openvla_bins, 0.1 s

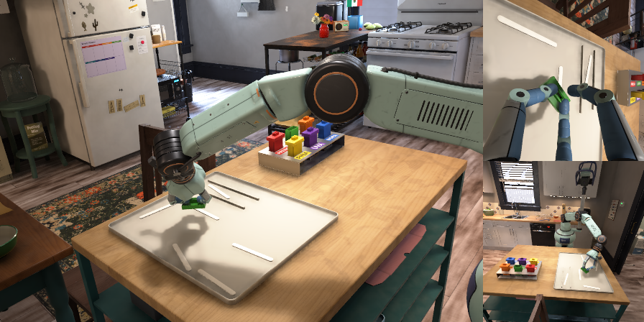R -124 88 1064, 5 42 91, 86 -48 17, 19, tips 0 -19 146, 14 8 145, -15 10 146. Base. Camera 574, -6 -91 -40

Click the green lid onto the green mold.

128 128 128 128 128 128 8 128 128 128 128 128 128 128 128 128 128 121 128
